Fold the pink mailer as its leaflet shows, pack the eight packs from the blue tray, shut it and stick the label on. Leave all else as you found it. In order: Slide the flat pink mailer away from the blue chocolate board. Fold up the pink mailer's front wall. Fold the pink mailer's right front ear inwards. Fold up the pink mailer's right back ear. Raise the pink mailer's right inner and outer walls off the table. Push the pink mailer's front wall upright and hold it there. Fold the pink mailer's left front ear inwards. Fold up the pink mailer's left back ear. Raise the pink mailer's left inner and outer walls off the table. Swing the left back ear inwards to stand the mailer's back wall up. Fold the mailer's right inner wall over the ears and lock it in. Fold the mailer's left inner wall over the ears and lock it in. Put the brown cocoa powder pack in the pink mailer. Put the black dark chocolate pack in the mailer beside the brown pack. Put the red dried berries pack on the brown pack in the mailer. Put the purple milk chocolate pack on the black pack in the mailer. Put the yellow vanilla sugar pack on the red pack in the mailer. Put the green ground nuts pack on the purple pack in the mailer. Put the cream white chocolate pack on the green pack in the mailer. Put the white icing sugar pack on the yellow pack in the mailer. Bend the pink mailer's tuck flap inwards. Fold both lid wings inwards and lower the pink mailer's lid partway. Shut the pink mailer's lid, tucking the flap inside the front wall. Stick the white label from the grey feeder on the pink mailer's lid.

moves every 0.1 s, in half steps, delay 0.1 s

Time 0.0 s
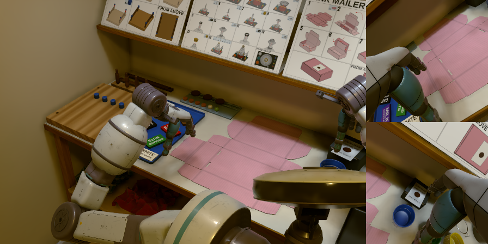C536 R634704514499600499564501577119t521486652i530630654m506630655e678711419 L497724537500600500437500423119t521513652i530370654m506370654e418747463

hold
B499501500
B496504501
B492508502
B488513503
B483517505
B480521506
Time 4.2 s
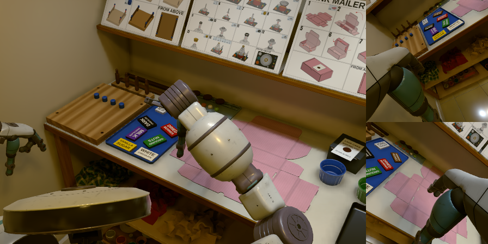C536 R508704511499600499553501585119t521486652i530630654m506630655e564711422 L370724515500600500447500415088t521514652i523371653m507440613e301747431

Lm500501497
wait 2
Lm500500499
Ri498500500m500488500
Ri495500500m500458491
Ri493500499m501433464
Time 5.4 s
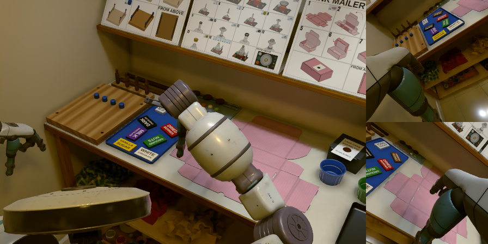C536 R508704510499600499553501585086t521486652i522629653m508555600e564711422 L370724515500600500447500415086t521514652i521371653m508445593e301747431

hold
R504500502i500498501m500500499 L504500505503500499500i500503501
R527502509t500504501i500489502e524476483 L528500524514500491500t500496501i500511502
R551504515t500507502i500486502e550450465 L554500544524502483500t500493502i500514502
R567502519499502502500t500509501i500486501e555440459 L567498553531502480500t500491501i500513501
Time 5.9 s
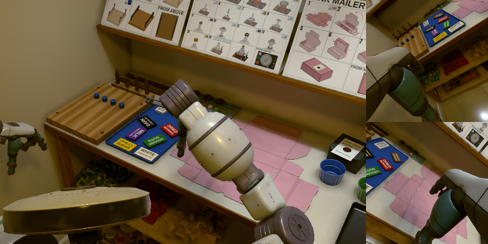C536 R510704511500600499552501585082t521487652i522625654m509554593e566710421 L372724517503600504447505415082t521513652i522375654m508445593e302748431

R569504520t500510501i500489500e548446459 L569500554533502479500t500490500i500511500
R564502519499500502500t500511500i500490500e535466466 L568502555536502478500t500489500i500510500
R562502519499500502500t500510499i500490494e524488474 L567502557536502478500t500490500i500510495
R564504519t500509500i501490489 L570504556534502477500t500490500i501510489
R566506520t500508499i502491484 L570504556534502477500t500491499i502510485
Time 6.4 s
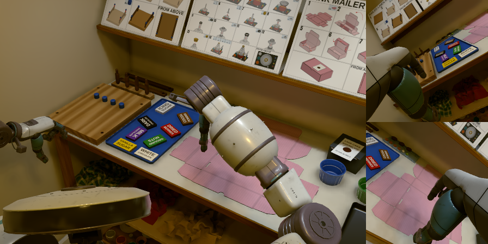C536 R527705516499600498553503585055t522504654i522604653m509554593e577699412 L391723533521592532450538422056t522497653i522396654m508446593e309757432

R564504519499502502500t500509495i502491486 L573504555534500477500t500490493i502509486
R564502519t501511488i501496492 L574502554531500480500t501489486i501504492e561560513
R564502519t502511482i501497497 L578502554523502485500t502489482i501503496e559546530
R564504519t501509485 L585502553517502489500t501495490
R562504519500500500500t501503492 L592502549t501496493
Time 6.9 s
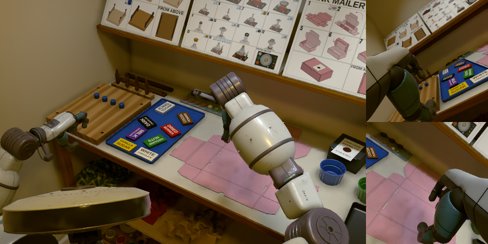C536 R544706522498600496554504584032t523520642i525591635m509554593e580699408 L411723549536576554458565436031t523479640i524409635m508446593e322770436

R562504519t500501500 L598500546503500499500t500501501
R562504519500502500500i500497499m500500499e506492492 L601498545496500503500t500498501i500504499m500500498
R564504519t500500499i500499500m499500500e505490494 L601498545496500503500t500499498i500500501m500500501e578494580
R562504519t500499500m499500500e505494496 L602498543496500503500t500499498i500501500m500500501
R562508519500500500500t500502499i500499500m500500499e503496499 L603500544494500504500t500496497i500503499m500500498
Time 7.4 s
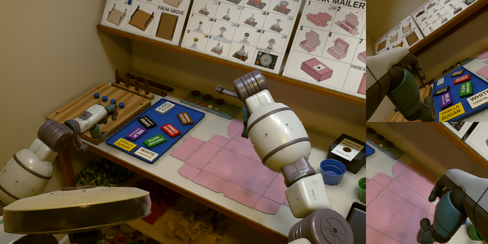C536 R561707527497600495554505584027t524524635i525589635m508554593e581697407 L437723561537576554458565437027t524475636i525412635m508446592e338770456

R560512519t500502499i500501500m501500500 L602498546494500504500t500499499i500499500m500500499
R558516519500502500500e496512503 L603498544495500504500m500500501
R554522517m500500501e495516504 L602498543495500504500m500500502
R551528515 L602502541494498504500
R549534514500500500500 L603506540490498506500
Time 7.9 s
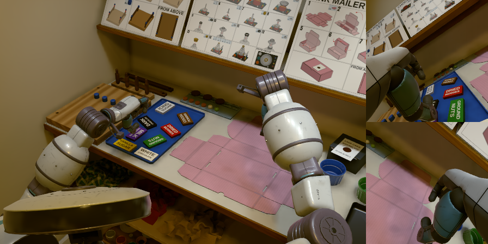C536 R576710532497600494555507584026t524526634i525590635m509554593e581698408 L462723572534580550455560434025t524474633i525410635m508446593e363767474

R546538515 L604512533486500511500
R545544514 L604518529482500513500
R543548513 L606526525477500515500
R543550513500502500500 L608530522473500518500
R541548512 L607532519472500519500
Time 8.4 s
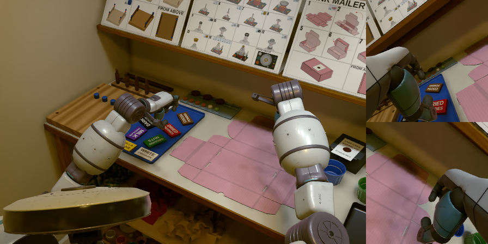C536 R590721536496600494555507583026t524526633i525590635m508554593e580702408 L492728581525590536450544425026t524474633i525410635m508445593e391758487

R540548514 L607532519474500520500
R541550512 L607532519472498519500
R543550513500500500500 L607534519472498519500
R543548513 L605534518474500520500
R535542511 L593530516477500518500
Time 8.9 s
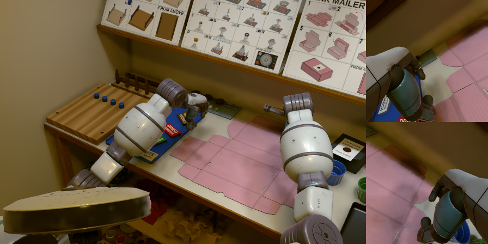C536 R600734539495600493555508583026t524526633i525590635m508554593e578706410 L517736585509599513445516418026t524474633i525410635m508445593e424741494

R529536508 L579524513480500512500
R526528507e495500509 L566520511483500511500
R515516506e497496505 L539510507
L515502501
R497500501
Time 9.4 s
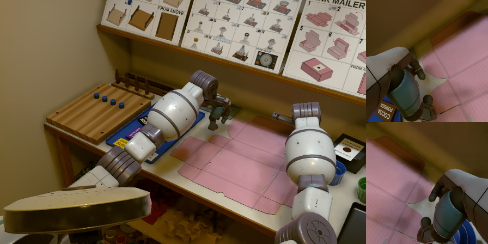C536 R609744541495600493555509583026t524526633i525590635m508554593e575707412 L539744588495600492444491418026t524474633i525410635m508445593e450717492

R497500501500500500500
hold
hold
hold
hold
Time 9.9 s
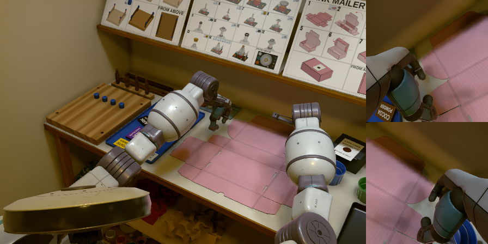C536 R608744542495600493555509583026t524526633i525590635m508554593e575707412 L539744588496600493444492417026t524474633i525410635m508445593e450718492

Le495494506
Le485486512
Le479482514
Le479480514
Le479480514
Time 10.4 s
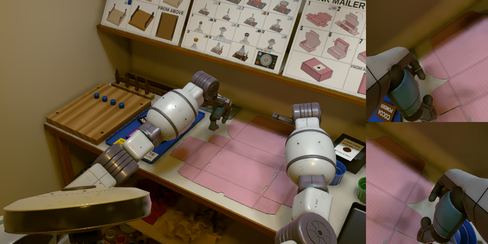C536 R608744542495600493555509583026t524526633i525590635m508554593e575707412 L539744588495600493444492417026t524474633i525410635m508445593e447715494

L500500500e481476515
Le479474514
Le482472513
L500500500498500499500e484472510
Le487476507
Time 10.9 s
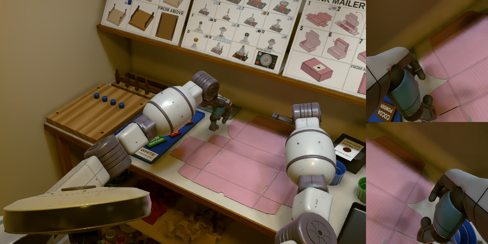C536 R608744542495600493555509583026t524526633i525590635m508554593e575707412 L539744588495600493444492417026t524474633i525410635m508445593e442709497

hold
hold
hold
hold
Re505486498
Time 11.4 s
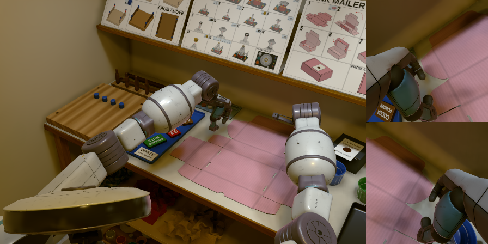C536 R608744542495600493555509583026t524526633i525590635m508554593e575707412 L539744588495600493445491417026t524474633i525410635m508445593e440706498

Re510472494
R500498500e512468490
Re512464490
Re510462494
Re507462495
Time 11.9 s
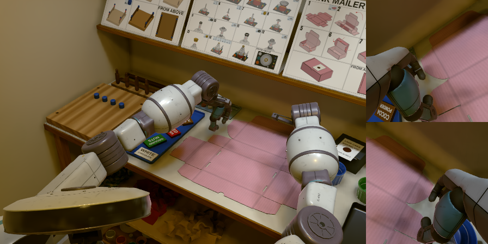C536 R608744542496600493555509583026t524526633i525590635m508554593e578701411 L539744588495600492445491417026t524474633i525410635m508445593e440706498

Re506464492 L498500499
R501500498e506462496
Re504464497
Re501464498
Re499462497
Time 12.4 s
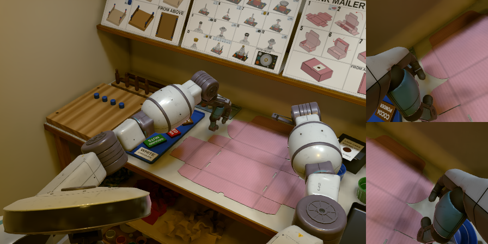C536 R608744542496600493555508583026t524526633i525590635m508554593e579690410 L539744588495600493444491417026t524474633i525410635m508445593e440706498

hold
hold
hold
R500506500 L502504501
R501528498 L504526502
R503554499499502502500e499520502 L504550505
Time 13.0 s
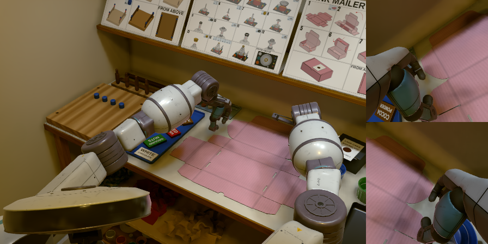C536 R608744542495600493555508583026t524526633i525590635m508554593e579686409 L539744588495600493445491417026t524474633i525410635m508445593e440706498

R504564500 L504560505
R501558503 L504552505
R502544501 L502538501502500501500
R499532497 L503528495
R494518490 L518516473
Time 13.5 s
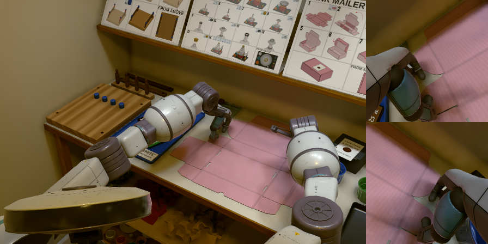C536 R609758542494600492556509582026t524526633i525590635m508554593e579692410 L540757589495600493445491417026t524474633i525410635m508445593e442712497

R491510482 L533510454
R492510467 L527510444i500499501
R495510453i499501502e541488447 L508510446
R497510445e542486445 L496510446
R494510445 L494510445i500499502
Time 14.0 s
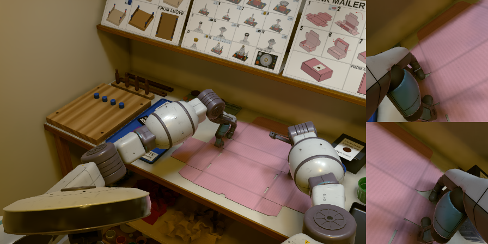C536 R607759535495600494556508582025t524526633i525590634m508554593e585692402 L544758578496600494445493417026t524474633i525410634m508445593e437718497

R496510446 L496510446e468518506
R499510445 L496510446e470512505
R497512445 L496512446
R495508448i499501502 L497510449
R493494470497500501500 L499496470496504503500
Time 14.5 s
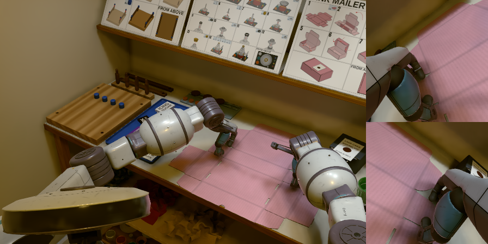C536 R606759521495600494556507583026t524526633i525590635m508554593e594689387 L543758564496600495445493417026t524474633i525409635m508445593e427723499

R486478493 L501482489496508503500i500501501
R452466502504500497500 L505476487497518501500
R416464502507500495500i500499499e501472494 L506480471499530497500
R396466496511500492500e500468496 L504486462502536496500i500500499
R393470490511500492500 L505490460502538496500i500500499
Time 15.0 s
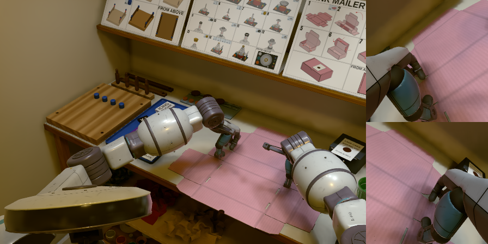C536 R599754518497600496556505583026t524526633i524591637m508554593e597685382 L544754559495600494437492423026t524474633i525409636m508445593e425723499

R400480476514500491500 L507494461499540497500
R410486461516500490500 L509496460499540497500
R419492438517500489500e517496459 L509494460500538496500e487502503
R426496421520500488500e519496449 L508492459500538496500
R429500410521500486500e522508444 L505490460499538497500
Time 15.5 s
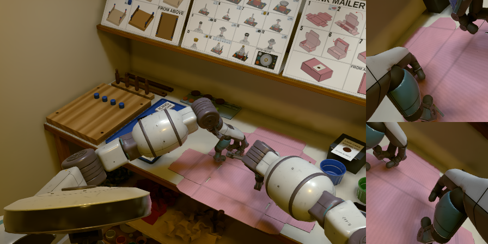C536 R571748510508599511556486582026t524526633i525591636m508554593e599682376 L546752547497600498412496453026t524474633i525410635m508445593e420725500

R432504404522500484500e520516447 L507492461499538497500
R435510404522500484500e517524455 L507496461499538497500
R439508408522500484500e516526461 L508494463500538496500
R448532422522500484500e508542480 L505512469501532498500
R462554442522500484500e502554496 L505532478501522498500
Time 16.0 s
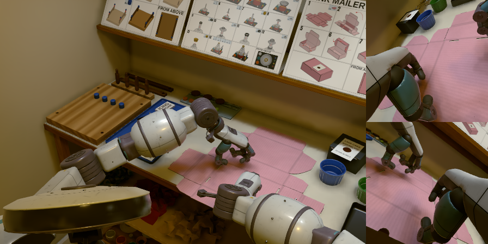C536 R553747486522592533552460576026t524526633i525591636m508554593e604686362 L548750536499600500401499488026t524474633i525410635m508445593e420726500

R481568472515500488500e499554506 L505540491498512499500
R495574493509500491500e495554513 L499552497
R501548503e498530508 L500542500
R500518500e498512504 L498540499
R502502501500500500500 L498540499
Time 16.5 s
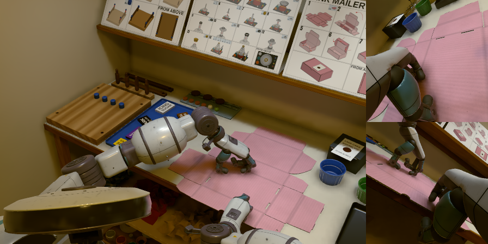C536 R548762478530584545547446569026t524526633i525591636m508554593e604699363 L549758533501600500400501498026t524474633i525410633m508445593e420730498

Lt501499501m500500499
R504506505 Lt501497501i500503502m500500497
Lt501496500i500505501m500501496
Lm500500496
Lt501497501i500504501m500500496
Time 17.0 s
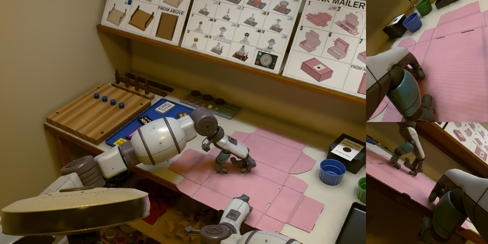C536 R548762478530584545547446569026t524526633i525591636m508554593e604699363 L549758533501600500400501498024t524472631i525410632m508446590e420731498

R504504505 L498538499m500500496
R506506505 Lt501499502i500501502m500500496
Lm500500496
R504504505 Lt501501502i500500503m500500497
Lm500500499
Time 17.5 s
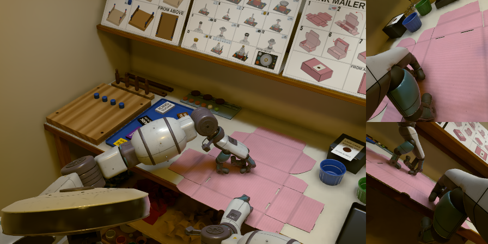C536 R548762478530584545547446569026t524526633i525591636m508554593e604699363 L549758533501600500400501498022t524470631i525411632m508446583e420731498

Lt501502502m500500502
R504504506 Li500499503m500500504
R513510518 Lt500503502m500500504
R523516530e499496506 Lm500500504
R518500530496498503500 Li499498503m500500503
R505482525493498505500 Lt501502502m500500503
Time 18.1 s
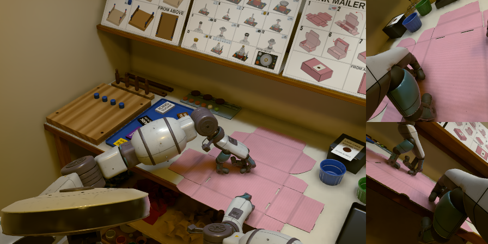C536 R551762481530584546547445569026t524526633i525590634m508554593e604699363 L549758533501600500400501498022t524471631i525412632m508446587e420731498

R497464528490500506500 Li500499503m500500501
R494458529487500507500e494460520
R500458536486500509500e494454520 Lm500500499
R507460544486500509500e490460524
R518464552488500510500t501502499e493466519
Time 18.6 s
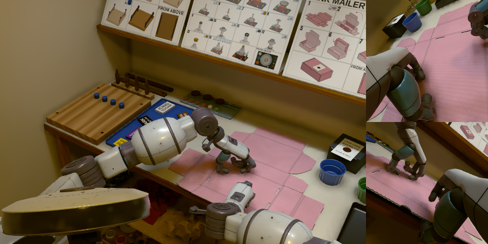C536 R550754487525589538550454574028t523524634i525591635m508554593e603691367 L549758533501600500400501498022t524471631i525412632m508446589e420731498

R529470558489500508500t501503498e494470517
R537482559t502503498e494484517
R540492563e492492520
R540510559e490500524
R537520555t502505498
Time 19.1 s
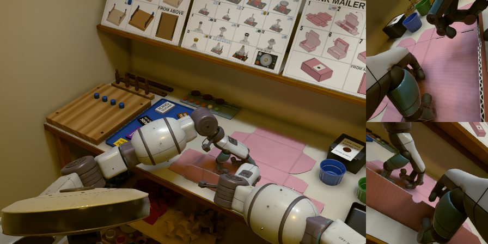C536 R557748500521593531551463577029t523524634i525591635m508555594e601685372 L549758533501600500400501498022t524471631i525412632m508446589e420731498

R529528544
R523528530 L498536499501500503500
R517528520
R512524515
Rt503501503
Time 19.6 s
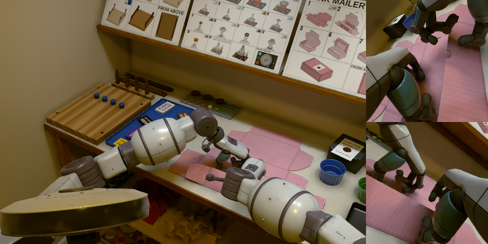C536 R562750508521593531552463577025t523527630i525591635m508554593e600687375 L549758533501600501400501498021t523470631i525412632m508446589e420731498

hold
Rt503500504
R513512518500496500500t504500503
R516502522500492500500t504500503
R510498512500492500500t504500503
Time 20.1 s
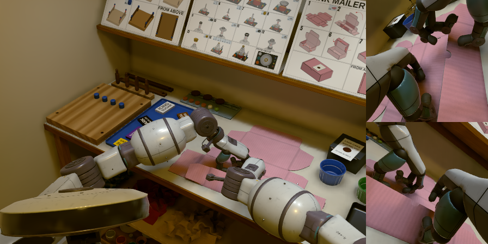C536 R562749509520593531551463578025t523527632i525591635m508554593e600686375 L549758533501600501400501498021t523470631i525412632m508446589e420731498

R500494496e504488488
R496482491e505486487 Li499498503
R496470494e503484490 L498534499m500500501
R501464494t500501500e500476491 L498514499
R505466491497500501500 L496490498499498502500
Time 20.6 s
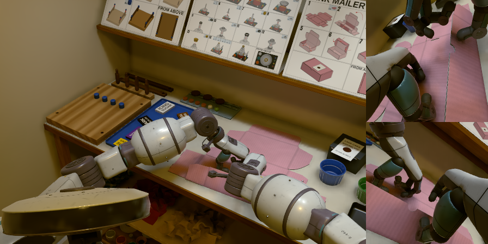C536 R562744508519593532548463580027t526525635i525590635m508554593e601683372 L549758533501600500400501498021t523470631i525412632m508446589e420731498

R508476475494500504500t499502499 L495484493499486502500m500500501
R510492454490500506500t499501499 L490490488500472500500t500502501i500499501m500500503
R513496444489500508500t498501499 L488494485502466501500
R515502440487500507500t498500499e512488450 L486496484502464501500e485502503
R515506440487500507500e512488450 L489498483500464500500e479506502
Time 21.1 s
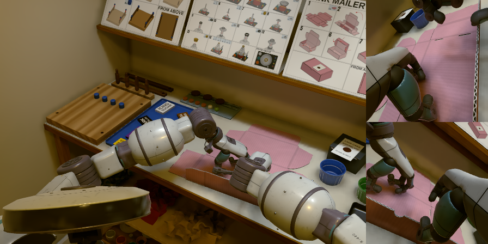C536 R564738499515595526549470582025t525527634i525590635m508554593e603679364 L547756531500600500402500481025t524474633i525410635m508446592e416731499

R514506442487500507500t499499500e511490452 L488500485500464500500
R514504442486500509500t500499500 L488500485500464500500
R515502440486500509500 L488496485500464500500
R515502440486500506500 L488500485502466501500
R513506439486500506500 L489506486502470501500
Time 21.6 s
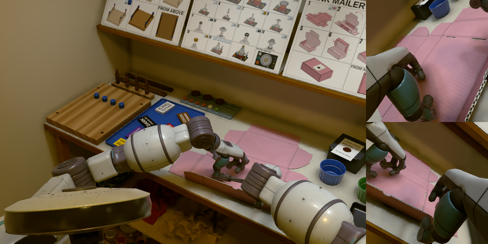C536 R567739484509598517550481584025t524526633i525590635m508554593e606677350 L544755527500600500412500452026t524474633i525410635m508446593e411733499

R514506442486500509500e504496453 L493520492499482502500
R514504442486500509500e503492450 L497532496499492502500
R514504442487500507500 L500536500
R513506444487500507500 L498544499
R511504465490500506500 L500544500
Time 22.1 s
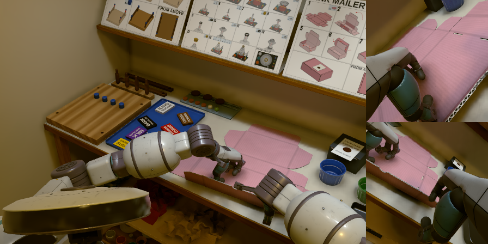C536 R570740465502600504551495586026t524526633i525590635m508554593e608677336 L542758525501600500423501436025t524474633i525410634m508446593e411735498

L500544500
Li500500503
hold
Lt500501503i499500504
hold
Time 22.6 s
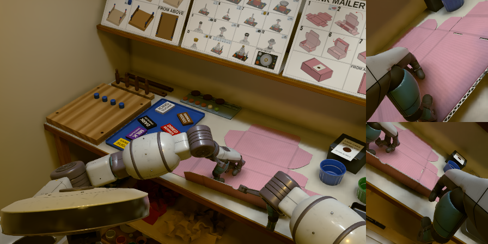C536 R571740460500600500551500586026t524526633i525590635m508554593e608677332 L542758525502600500423502436025t524473632i525409633m508446593e410736498

R509522505498498499500 Lt501502503
R519554503498494499500 Li499500504
R526574507500494500500e503524495 Lt501502503i499500504
R525568517500496500500 Li499500505
R526546533 L500546500
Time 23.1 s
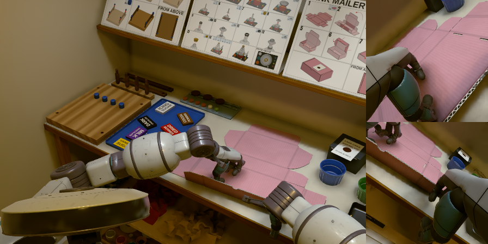C536 R574749460500600500549500587026t524526633i525590635m508554593e608680331 L542758525502600501423502436025t524474633i525410634m508446593e410736498

R532526548
R533510558i500500499 Li499498504
R529506562e497496546
R519502564e495490549
R504498563e493490553 Li499497504
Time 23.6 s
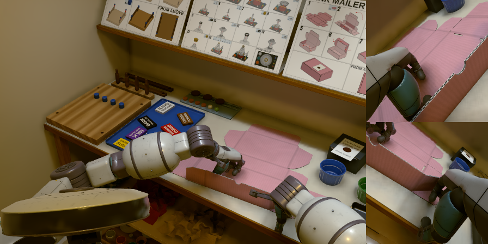C536 R582755473500600499548500588025t524526633i525590635m508554593e608682341 L542758525502600501423502436025t524474633i525411635m508446593e410736498

R490492563e491492556
R479486559e490488555
R469486552i500501501e488488554
R458486542e489484544 Lt502502502i499496504
R463492528 Lt502502503
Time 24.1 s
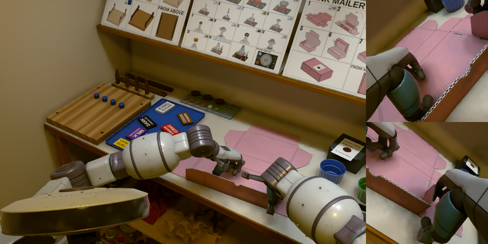C536 R576751487500600499548500588026t524526633i525590635m508554593e605679356 L542758525502600501423502436025t524474633i525411635m508446593e410736498

R481498515
hold
R504506505
Li499496505
Ri500499500 Li499495505
Ri500499499
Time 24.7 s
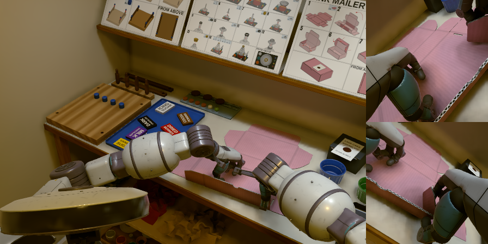C536 R572749489501600500548500588026t524526633i525591635m508554593e604678360 L542758525502600501423502436025t524474633i525410635m508446593e410735497

R504508506
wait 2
Li499494504
Lt502503502
Rt500502500i500499501
R501506507t500505500i500496501
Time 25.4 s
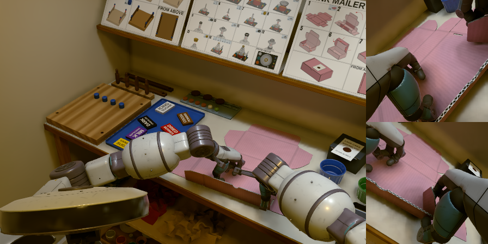C536 R572749489500600500548500588025t524526633i525590635m508554593e604678360 L542758525502600501423502436025t524473633i525410635m508446593e410735497

R497506510t500501500
R495508511t500499500i501495500
R494508512i500498500 Li498493505
R494506512t501505498i501496498m500500498
R495506511t501511497i501492496m500499496
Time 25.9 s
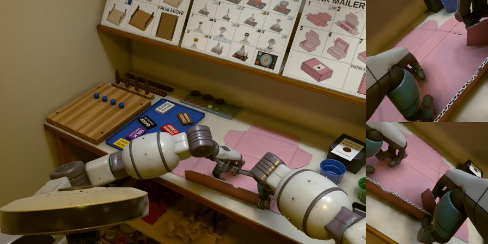C536 R570749491500600500548500588023t524526633i525585636m508554593e604678362 L542758525502600501423502436025t524474633i525410635m508446593e410735497

R495506511t501509498i501493497
R495506511t501505499i501497499m500500496
R494504512t501505499i500499500m500500496 Lt503504503
R494504512t501506498i500498499m500500496
Rt502507498i501496499m500500496 Li499492505
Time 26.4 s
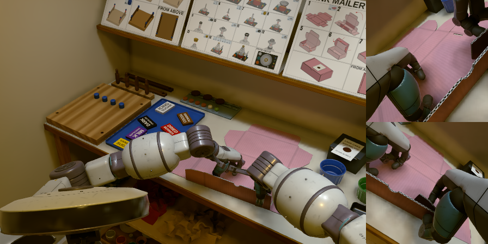C536 R568749492500600500548500588012t524534632i527578632m508555587e603678364 L542758525502600501423502436025t524474633i525410635m508446593e410735497

Rt502507497i501496498m500500496
Rt502507497i501496498m500500496 Li498492505
Ri500497499m500500496
Rt502513497i501491499m500500497 L504506505500500500500
Rm500501497
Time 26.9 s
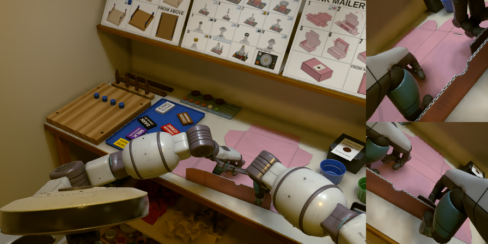C536 R567749492500600500548500588005t524538631i528573630m508555581e603678365 L542757525502600501423502436026t524474634i525410635m508446593e410735497

R503506504t501513496i501492499 L502512505t501502501
Rt501513496i501494499 Lt498499498i499497501
Rt501513495i501493498 Lt498498498i500498500
Rt501513495i501491497 Li500499500
Rt502513494i502490496 Lt499499499i500501500
